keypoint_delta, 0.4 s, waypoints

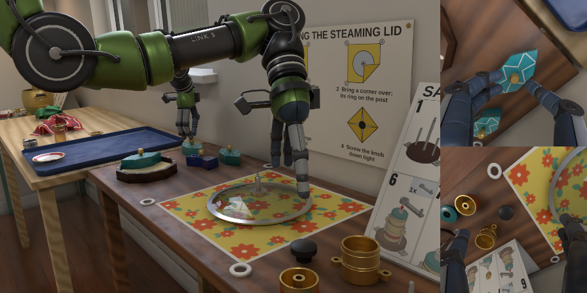R 99 221 626, 0 100 0, -7 0 100, 126, tips 0 -75 146, 12 74 147, -12 74 147. L -119 297 1289, 0 100 0, 36 0 93, 31, tips 0 25 145, 12 -24 147, -12 -23 147. Base. Camera 368, -2 26 96, 100 7 0

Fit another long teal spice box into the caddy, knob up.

R500500500 L501520500495500488504500514t500494500i500508500m500508500 B500500500
